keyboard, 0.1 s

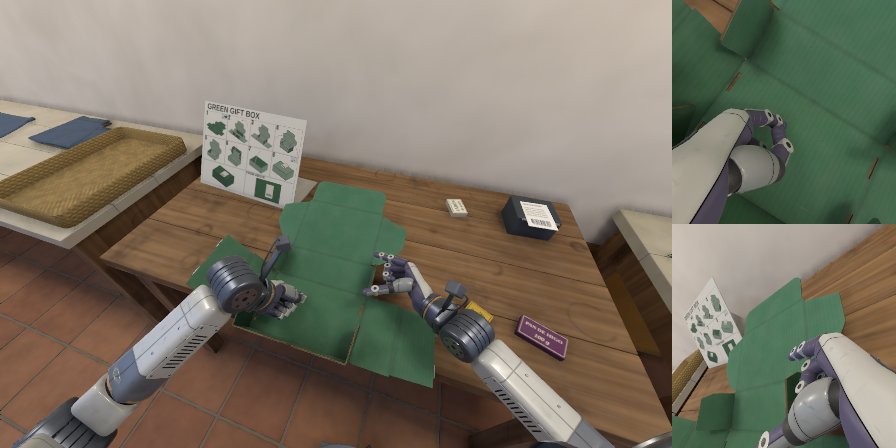R 88 509 354, -93 20 30, 32 7 94, 71, tips 15 -12 123, 15 106 124, 6 43 74, -9 41 66, -21 39 60. L -67 560 283, 68 71 -18, 42 -58 -70, 0, tips 32 -78 94, 28 -108 122, 6 -41 64, -10 -37 59, -22 -37 55. Base. Head -7 45. Camera 603, 0 70 71, 100 0 0

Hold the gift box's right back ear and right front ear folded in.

-
